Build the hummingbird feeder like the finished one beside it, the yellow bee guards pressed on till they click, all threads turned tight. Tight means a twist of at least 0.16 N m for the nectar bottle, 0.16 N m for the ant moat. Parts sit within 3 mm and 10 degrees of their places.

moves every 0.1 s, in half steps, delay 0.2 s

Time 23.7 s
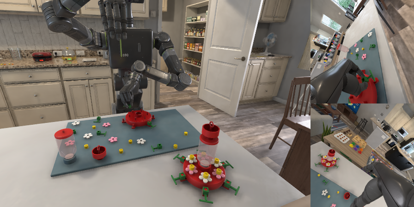C524 R469504392500600500531500405096t515488623i521606624m504606625r487607622l472604602e395489442 L461600463519596482568500573004t515467625i516441626m507456565r490459558l478459552e541576509

hold
hold
hold
L502500502
hold
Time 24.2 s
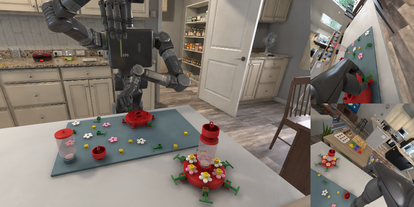C524 R469504392500600500531500405096t515488623i521606624m504606625r487607622l472604602e395489442 L460603464519596482568500573004t515467625i516441626m507456565r490459558l478459552e541577510

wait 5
L502498502
hold
hold
hold
L500500502500498500500
L502502500
L502504500500496500500
L502506500
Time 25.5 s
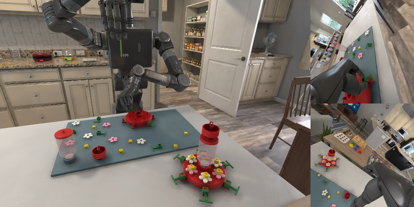C524 R469504392500600500531500405096t515488623i521606624m504606625r487607622l472604602e395489442 L460604464519596482568500573004t515467625i516441626m507456565r490459558l478459552e541577511

L500506502
L500506502
L502506502
L502506502
L500506502
